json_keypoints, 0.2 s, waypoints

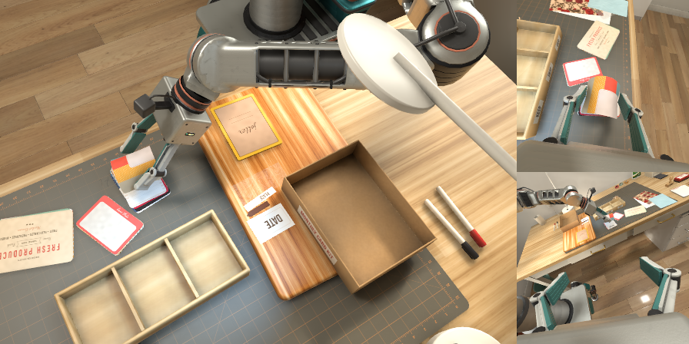R 483 -76 1037, 9 80 -59, 97 -19 -12, 144. L 626 437 820, 63 -6 -78, -9 -100 1, 71. Camera 668 861 1532, -28 -37 -88, -86 51 6
{"right": {"points": [473.0, -171.9, 1107.9, 403.4, -60.1, 1046.5, 563.1, -91.5, 1027.2]}, "left": {"points": [550.8, 444.9, 912.9, 621.8, 391.9, 819.9, 630.2, 482.9, 819.4]}}

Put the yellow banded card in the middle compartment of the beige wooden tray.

{"right": {"points": [473.0, -171.9, 1107.9, 403.5, -60.1, 1046.4, 563.2, -91.5, 1027.1]}, "left": {"points": [557.2, 467.3, 934.2, 629.7, 413.4, 843.0, 636.6, 504.4, 840.4]}}
